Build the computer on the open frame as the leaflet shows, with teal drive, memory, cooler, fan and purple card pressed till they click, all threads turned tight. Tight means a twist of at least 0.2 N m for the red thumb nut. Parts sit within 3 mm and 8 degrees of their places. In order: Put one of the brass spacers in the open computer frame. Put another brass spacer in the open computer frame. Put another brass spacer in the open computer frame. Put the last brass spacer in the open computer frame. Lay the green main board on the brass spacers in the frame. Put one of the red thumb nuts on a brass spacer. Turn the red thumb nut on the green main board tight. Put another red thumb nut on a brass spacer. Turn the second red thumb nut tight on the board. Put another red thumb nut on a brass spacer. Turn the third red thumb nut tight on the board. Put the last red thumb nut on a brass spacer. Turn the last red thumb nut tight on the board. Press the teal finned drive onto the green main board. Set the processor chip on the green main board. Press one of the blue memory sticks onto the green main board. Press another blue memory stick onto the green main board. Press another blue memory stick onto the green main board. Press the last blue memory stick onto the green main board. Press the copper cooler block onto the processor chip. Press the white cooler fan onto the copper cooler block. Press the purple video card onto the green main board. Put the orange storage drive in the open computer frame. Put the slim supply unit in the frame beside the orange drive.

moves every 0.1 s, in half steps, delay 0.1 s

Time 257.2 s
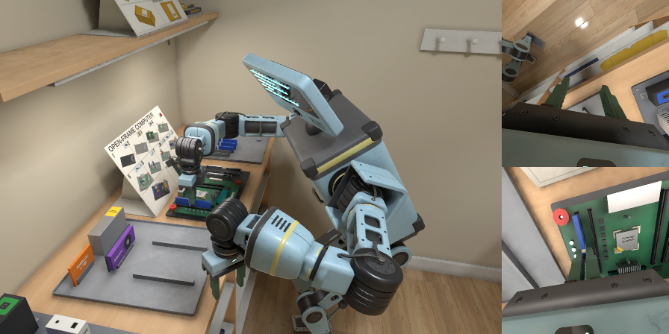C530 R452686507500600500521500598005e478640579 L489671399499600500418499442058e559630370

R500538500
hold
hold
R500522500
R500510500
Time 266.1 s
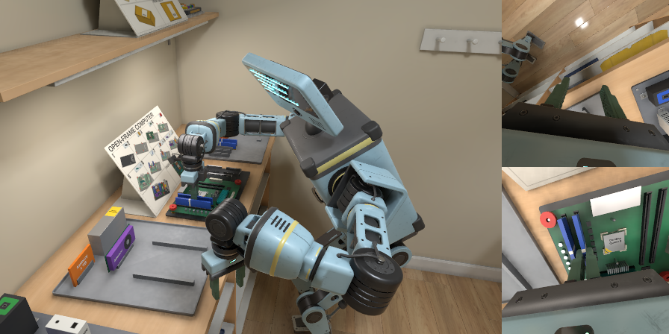C530 R453686512500600501521499598005e479640584 L489672399499600500418499442058e559630370

R500528500
R500536500
R500538500
hold
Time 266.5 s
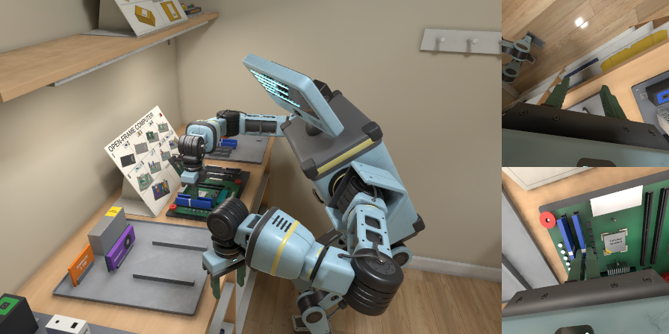C530 R453686512500600500521500598005e479640585 L489671399499600500418499442058e559631370

hold
R500524500
R500512500
R500504500
R500500500
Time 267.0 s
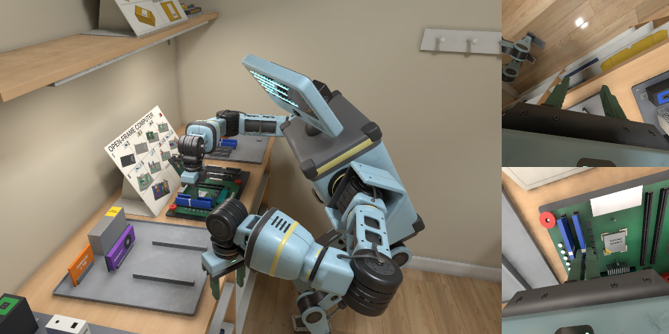C530 R453686512500600501521499598005e478640585 L489672399499600500418499442058e559631370

R500498500
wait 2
R500498500500500500510
R500498500500500500508
hold
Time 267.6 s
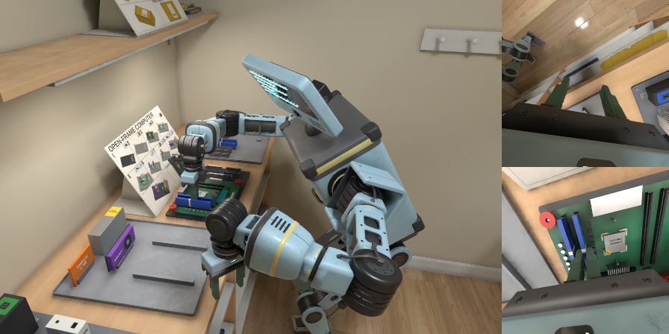C530 R453686512500600500521500598014e478640585 L489671399499600500418499442058e559631370

hold
R500488500
R501466503
R504454525
